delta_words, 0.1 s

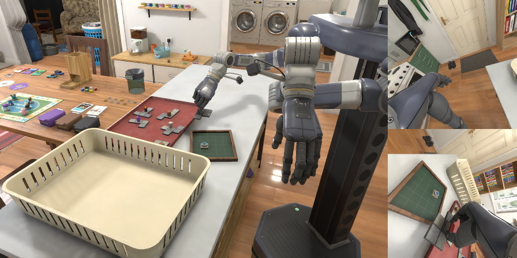R 23 546 1093, -41 91 11, -28 -1 -96, 8, tips 15 31 124, 15 63 125, 6 45 62, -10 42 56, -22 42 51. L 190 375 500, -11 99 3, 2 -2 100, 96, tips 15 12 123, 21 -106 124, 4 -106 125, -13 -107 122, -28 -104 102. Base. Camera 659, 0 51 86, 100 1 0

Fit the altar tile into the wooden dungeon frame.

R right 47 down 12 near 44 tipnear 1 ccw 10 tipright 1 close 8t501514496i502485495m500500500r500500500l501499500 L right 0 tipaway 0 B500500500
